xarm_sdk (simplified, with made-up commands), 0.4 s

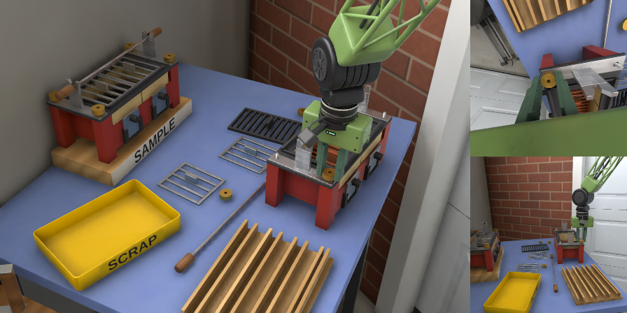R 772 -47 126, 0 0 -100, 79 62 0, 24. Base. Camera 65 416 797, 74 -29 -60, -35 -94 1
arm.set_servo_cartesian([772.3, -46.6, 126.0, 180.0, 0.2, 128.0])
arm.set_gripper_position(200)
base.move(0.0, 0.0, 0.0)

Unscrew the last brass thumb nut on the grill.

arm.set_servo_cartesian([772.4, -46.5, 126.0, 180.3, -0.2, 166.0])
arm.set_gripper_position(4)
base.move(-0.1, 0.0, 0.0)
